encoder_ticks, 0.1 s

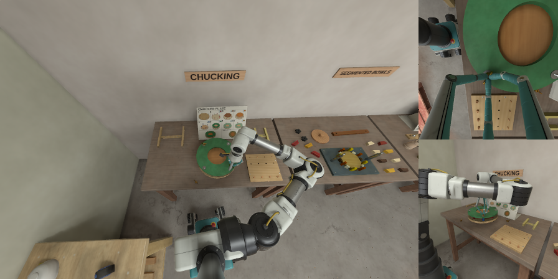R joints 79 63 -70 120 -92 100 -86, 403 -227 115, 0 0 -100, 79 -62 0, 3, tips 0 -8 196, 7 5 197, -7 4 197. Torso joints 332. Base. Head -10 58. Camera 87 -21 1008, 52 -9 -85, -17 -98 0
2951,2768,1249,3418,1006,3183,1071,3,0,-8,196,7,5,197,-7,4,197,332,0,0,2048,1934,2707

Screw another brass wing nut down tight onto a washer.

2947,2769,1250,3420,1004,3181,1197,14,0,7,190,-14,-8,187,15,-9,187,332,0,0,2048,1935,2708
